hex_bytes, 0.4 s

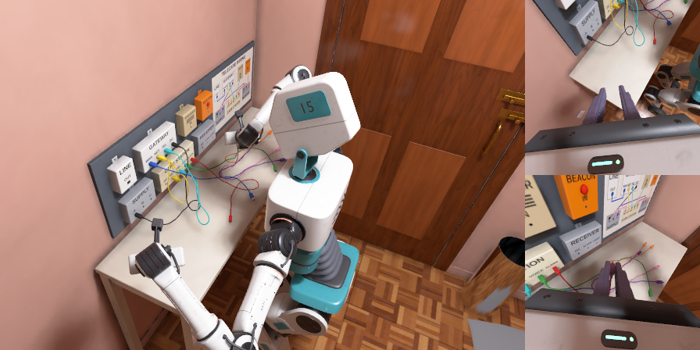R -56 897 1247, -20 61 77, 97 0 25, 12. L -233 883 619, -14 81 57, 97 0 25, 31. Base. Camera 1117, 4 66 75, 100 -6 0

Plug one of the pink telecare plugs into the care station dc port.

5F7624594AC68015CFFFF800800800800800800C25800800800
